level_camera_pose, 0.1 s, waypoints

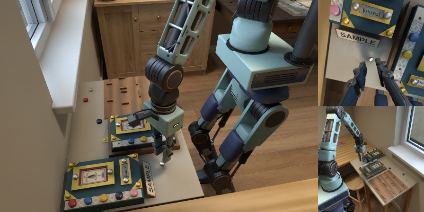R 10 578 465, 0 100 1, -65 -1 76, 25. Base. Camera 632, 0 65 76, 100 0 0
R503644366500600501435499576025 B500500500

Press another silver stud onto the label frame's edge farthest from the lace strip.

R503647366500600500434500575025
